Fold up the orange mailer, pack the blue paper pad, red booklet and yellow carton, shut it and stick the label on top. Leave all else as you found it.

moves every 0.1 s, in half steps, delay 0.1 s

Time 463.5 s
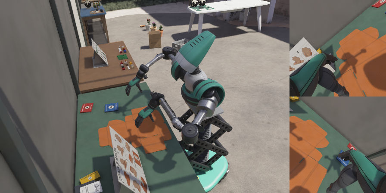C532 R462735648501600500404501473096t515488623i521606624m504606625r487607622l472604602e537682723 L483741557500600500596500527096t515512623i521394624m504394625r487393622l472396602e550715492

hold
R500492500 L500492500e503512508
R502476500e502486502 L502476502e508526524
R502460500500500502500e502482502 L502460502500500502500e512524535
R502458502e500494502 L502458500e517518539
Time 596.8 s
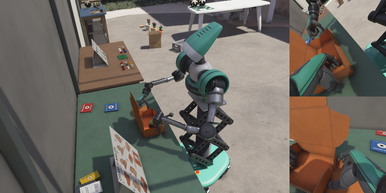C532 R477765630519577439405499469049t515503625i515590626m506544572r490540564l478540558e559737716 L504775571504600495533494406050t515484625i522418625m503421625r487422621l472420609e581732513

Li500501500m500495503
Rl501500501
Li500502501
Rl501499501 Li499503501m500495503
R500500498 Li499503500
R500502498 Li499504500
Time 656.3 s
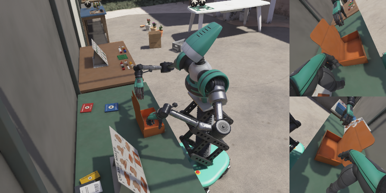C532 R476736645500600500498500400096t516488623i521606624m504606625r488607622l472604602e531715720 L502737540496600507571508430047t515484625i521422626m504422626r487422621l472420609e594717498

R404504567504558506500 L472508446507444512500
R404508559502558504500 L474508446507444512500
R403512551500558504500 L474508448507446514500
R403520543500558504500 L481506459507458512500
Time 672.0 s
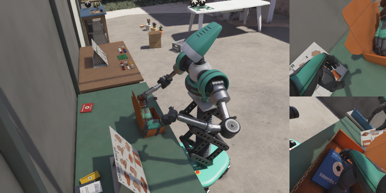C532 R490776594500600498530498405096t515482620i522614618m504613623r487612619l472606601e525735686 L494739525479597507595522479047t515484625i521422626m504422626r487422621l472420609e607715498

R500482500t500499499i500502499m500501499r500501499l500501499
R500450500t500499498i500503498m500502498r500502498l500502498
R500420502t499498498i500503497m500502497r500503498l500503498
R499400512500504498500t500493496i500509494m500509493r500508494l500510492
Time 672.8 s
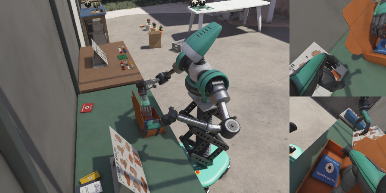C532 R488752605503600499518499402096t514469611i521628608m504626613r487626609l470621588e521729693 L493739524479597507595522479047t515484625i521422626m504422626r487422621l472420609e607715498

R478494622505544488500i500499501
R478496622505544488500i500498502
R478498620507544489500
R478498620507544489500
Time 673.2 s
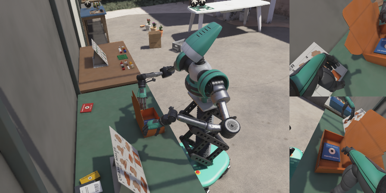C532 R485750631512599500485502401096t515467609i521627609m504628611r487627607l471621589e531724713 L494739525479597507595522479047t515484625i521422626m504422626r487422621l472420609e607715498

R478498622507544487500e552434579
R479498624505542488500
R479498624505542490500
R480500620507542489500e548428549
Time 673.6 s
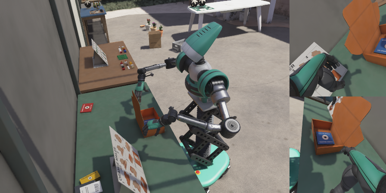C532 R481750657520598499454508411096t515467609i521627610m504628611r487627607l471621589e543711730 L494739525479597507595522479047t515484625i521422626m504422626r487422621l472420609e607715498

R480498616507542487500e548476527
R482500618505542488500e547516511
R483502624507544487500
R483502626507544487500
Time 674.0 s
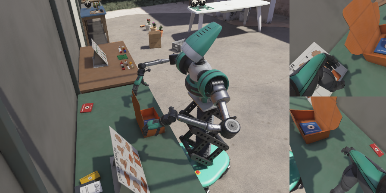C532 R476749682527596495430516430096t515467609i521627610m504628611r487627607l471621589e554704737 L494739524479597507595522479047t515484625i521422626m504422626r487422621l472420609e607715498

R484500619507542487500
R492502579505528492500
R496504530
hold
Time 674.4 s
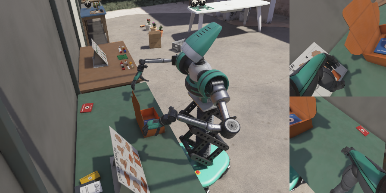C532 R474749702532594490416523451096t515467609i521627610m504628611r487627607l471621589e559707737 L494739525479597507595522479047t515484625i521422626m504422626r487422621l472420609e607716498

hold
R502500500
hold
B500498504
B500493515
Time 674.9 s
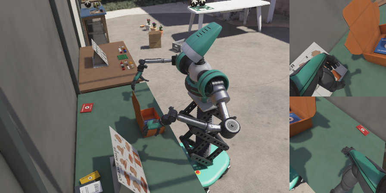C532 R474749702532594491416524450096t515467609i521627610m504628611r487627607l471621589e559707737 L494739525479597507595522479047t515484625i521422626m504422626r487422621l472420609e607716498

B500486531
B501479546
B502473558
B502469566
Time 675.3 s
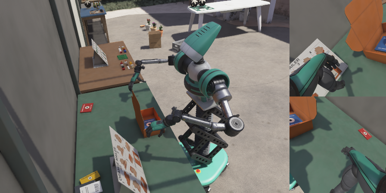C532 R466749696532594494421524444096t515467609i521627610m504628611r487627607l471621589e548707739 L501739521478597505597522487047t515484625i521422626m504422626r487422621l472420609e616716504

B502469568
B502471564
B502474556
B501480544
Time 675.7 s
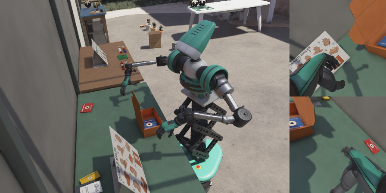C532 R448750682533594500434524429096t515467609i521627610m504628611r487627607l471621589e520707739 L517739517478597501597522506047t515484625i521422626m504422626r487422621l472420609e633716523

B500488528
B500495512
B498495511
B496489525
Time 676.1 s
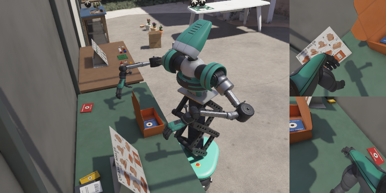C532 R441750674533594503440524423096t515467609i521627610m504628611r487627607l471621589e508707737 L524739516478597499596522515047t515484625i521422626m504422626r487422621l472420609e640716532

B493481543
B492474555
B491470563
B490469567
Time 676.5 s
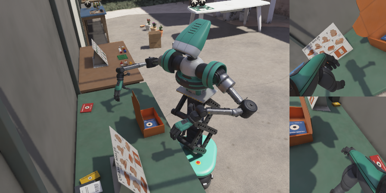C532 R437749664532594507449524417096t515467609i521627610m504628611r487627607l471621589e495707735 L537739516478597496594522526047t515484625i521422626m504422626r487422621l472420609e650716546

B490471565
B492474558
B494479546
B496486531
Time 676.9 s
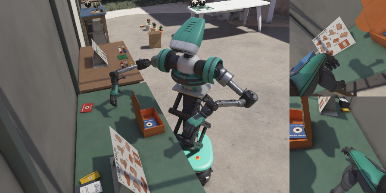C532 R430749648530594513466524409096t515467609i521627610m504628611r487627607l471621589e474707729 L557739522479597492587522544047t515484625i521422626m504422626r487422621l472420609e662716573

B498494515
B497496511
B493493522
B488487539
